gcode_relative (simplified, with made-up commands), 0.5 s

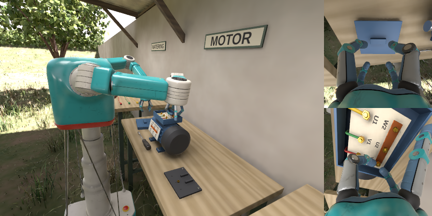R 464 -126 966, 0 0 -100, 94 -34 0, 15, tips 0 -14 111, 95 0 110, 0 14 111, -96 0 108. L 383 214 895, 1 0 -100, 63 -78 1, 64, tips 0 38 123, 38 0 123, 0 -39 123, -38 0 123. Base. Camera 81 -885 1291, 35 88 -32, 93 -36 5

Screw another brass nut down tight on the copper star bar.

T1 G91 G1 X0.4 Y0.6 Z-3.7 A0.1 B-0.1 C59.5 S14.8
